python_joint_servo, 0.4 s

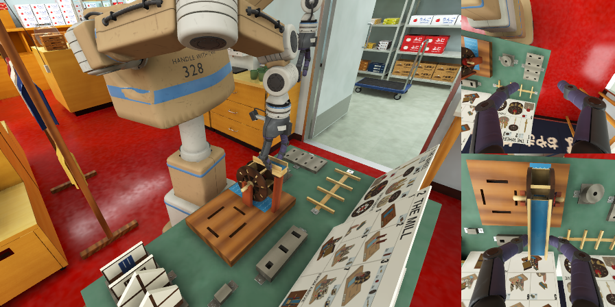R joints 104 2 -112 93 -67 13 105, 369 -79 217, -1 1 -100, 26 96 0, 28, tips 0 -22 146, 0 23 146. L joints 140 44 -125 124 -73 30 74, 320 310 362, 0 0 -100, 0 100 0, 66, tips 0 42 146, 0 -41 146. Torso joints 618. Base. Camera 544 -589 597, -44 71 -55, 86 51 -4
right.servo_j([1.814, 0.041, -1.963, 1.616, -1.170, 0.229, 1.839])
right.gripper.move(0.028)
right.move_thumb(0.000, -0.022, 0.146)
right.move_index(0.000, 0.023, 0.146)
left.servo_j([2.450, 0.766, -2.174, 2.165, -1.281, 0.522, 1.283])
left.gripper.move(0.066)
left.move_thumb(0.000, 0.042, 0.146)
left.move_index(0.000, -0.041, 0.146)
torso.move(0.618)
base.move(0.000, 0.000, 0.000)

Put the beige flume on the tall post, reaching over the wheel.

right.servo_j([1.793, 0.037, -1.970, 1.606, -1.161, 0.220, 1.834])
right.gripper.move(0.013)
right.move_thumb(0.000, -0.010, 0.141)
right.move_index(0.000, 0.004, 0.139)
